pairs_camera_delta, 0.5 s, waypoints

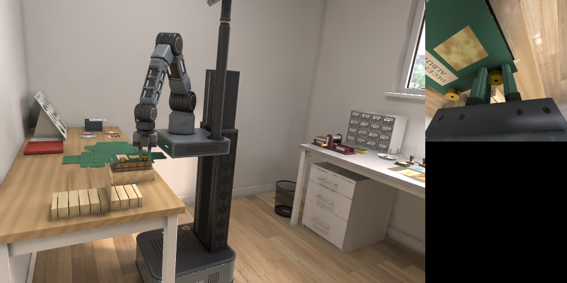R -285 65 1167, -8 97 23, 98 3 19, 22. Base. Camera 460, 8 -97 -23

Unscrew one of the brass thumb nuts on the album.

position x=+0 y=+0 z=+0 rotation rx=+4.8 ry=-60.7 rz=-14.5 grip=-22 | base forward=+0 left=+0 turn_left=+0.0
